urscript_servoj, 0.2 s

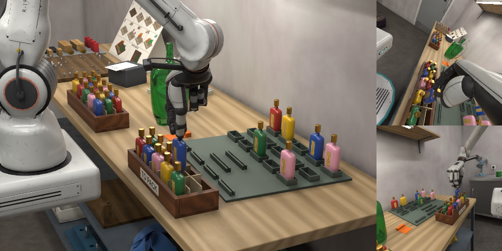R joints 24 2 131 24 72 -145, 422 -15 189, 0 2 -100, 28 96 2, 4, tips 22 54 176, 34 77 178, 8 81 178, -14 61 79, -31 60 72. Torso joints 538. Base. Camera -211 -1328 742, 42 84 -35, 89 -45 0
servoj([0.4214, 0.0353, 2.2923, 0.4168, 1.2644, -2.5322])
rq_move(247)
set_thumb([0.022, 0.054, 0.176])
set_index([0.034, 0.077, 0.178])
set_middle([0.008, 0.081, 0.178])
set_ring([-0.014, 0.061, 0.079])
set_little([-0.031, 0.060, 0.072])
set_torso([0.538])
set_base([0.000, 0.000, 0.0000])

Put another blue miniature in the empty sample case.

servoj([0.4188, 0.0747, 2.3082, 0.4572, 1.2088, -2.5553])
rq_move(255)
set_thumb([0.022, 0.064, 0.173])
set_index([0.033, 0.073, 0.177])
set_middle([0.009, 0.074, 0.175])
set_little([-0.030, 0.059, 0.072])
